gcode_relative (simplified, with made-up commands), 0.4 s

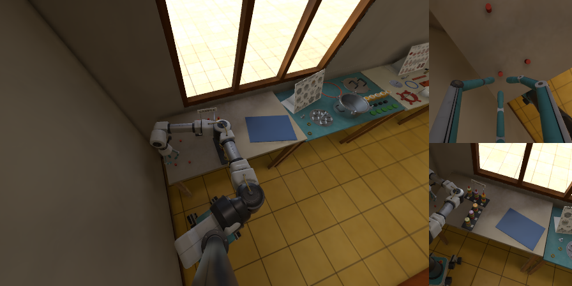R 538 -3 121, 0 0 -100, -98 -22 0, 33, tips 0 -23 200, 19 11 200, -20 12 200. Base. Camera 36 -41 1094, 40 -26 -88, -55 -83 0

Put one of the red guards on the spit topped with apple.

G91 G1 X-0.6 Y-0.6 Z-45.9 A0.0 B0.0 C0.0 S33.3
